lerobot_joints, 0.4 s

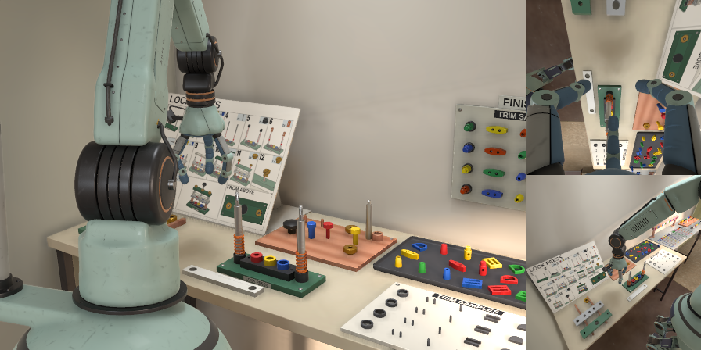R joints -12 14 112 -2 46 59, 418 86 187, 0 0 -100, 70 -72 0, 73, tips 0 -45 147, 38 22 146, -38 22 147. Torso joints 288. Base. Camera -826 -506 610, 89 33 -30, 34 -94 -3
{"j1.pos": -11.6, "j2.pos": 14.3, "j3.pos": 112.5, "j4.pos": -2.1, "j5.pos": 46.3, "j6.pos": 58.7, "grip.pos": 51, "thumb_x.pos": 0.0, "thumb_y.pos": -44.6, "thumb_z.pos": 146.8, "index_x.pos": 38.5, "index_y.pos": 22.4, "index_z.pos": 146.4, "middle_x.pos": -38.4, "middle_y.pos": 22.1, "middle_z.pos": 146.7, "t1.pos": 287.9, "forward.pos": 0.0, "left.pos": 0.0, "turn_left.pos": 0.0}

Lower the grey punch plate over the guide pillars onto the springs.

{"j1.pos": -21.8, "j2.pos": 24.5, "j3.pos": 100.8, "j4.pos": -3.5, "j5.pos": 48.1, "j6.pos": 56.9, "grip.pos": 51, "thumb_x.pos": 0.0, "thumb_y.pos": -44.1, "thumb_z.pos": 146.7, "index_x.pos": 38.6, "index_y.pos": 22.5, "index_z.pos": 146.3, "middle_x.pos": -38.6, "middle_y.pos": 22.0, "middle_z.pos": 146.6, "t1.pos": 287.9, "forward.pos": 0.0, "left.pos": 0.0, "turn_left.pos": 0.0}
